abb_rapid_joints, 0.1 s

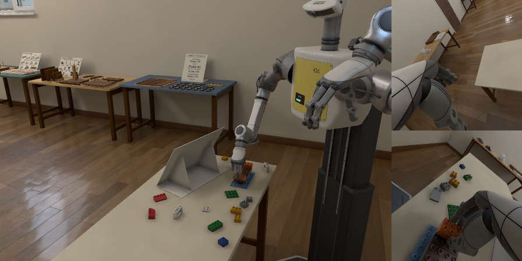R joints -27 67 -43 100 -41 8 67, 224 -382 71, 0 1 -100, 67 74 1, 26, tips 15 29 134, 26 71 135, 7 72 135, -11 46 60. L joints -3 83 48 139 93 -99 44, 402 450 666, 0 0 -100, -100 0 0, 104, tips 9 10 133, 25 -112 135, 6 -113 135, -11 -113 131. Torso joints 903. Base. Camera 940 1059 917, -29 -89 -34, -95 32 -2
T_ROB_R: MoveAbsJ [-26.6,67.2,-42.9,100.1,-41.3,7.6,66.8], vmax, fine, tool0;
T_ROB_R: g_MoveTo 25.7;
T_ROB_R: Set_thumb [15.1,29.4,133.8];
T_ROB_R: Set_index [26.0,71.1,135.4];
T_ROB_R: Set_middle [7.1,71.6,135.0];
T_ROB_R: Set_ring [-10.8,46.4,60.0];
T_ROB_L: MoveAbsJ [-2.9,82.9,48.0,139.3,92.8,-98.8,44.0], vmax, fine, tool0;
T_ROB_L: g_MoveTo 103.7;
T_ROB_L: Set_thumb [8.8,10.0,133.1];
T_ROB_L: Set_index [24.9,-112.4,134.9];
T_ROB_L: Set_middle [6.5,-112.6,135.3];
T_ROB_L: Set_ring [-11.3,-113.2,131.3];
Set_torso [903.4];
Set_base [0.0,0.0,0.0];

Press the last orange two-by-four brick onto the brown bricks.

T_ROB_R: MoveAbsJ [-27.3,66.3,-41.7,99.3,-41.0,8.9,65.8], vmax, fine, tool0;
T_ROB_R: g_MoveTo 11.0;
T_ROB_R: Set_thumb [16.1,57.4,123.8];
T_ROB_R: Set_index [23.7,56.7,130.9];
T_ROB_R: Set_middle [6.4,58.0,129.5];
T_ROB_R: Set_ring [-10.8,46.3,60.2];
Set_base [0.1,0.0,0.0];
